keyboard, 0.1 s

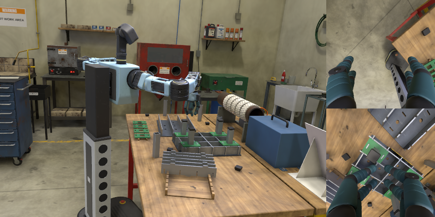R 197 412 1507, 2 100 2, 67 -3 74, 15, tips 19 -16 131, 19 15 131, -19 15 131, -19 -16 131. L -357 387 2137, 0 100 0, 85 0 -52, 112, tips 19 66 131, 19 -66 131, -19 -66 131, -19 66 131. Base. Camera 619, 1 25 97, 100 -6 0

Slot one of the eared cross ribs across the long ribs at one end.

R> a3 s24 q3
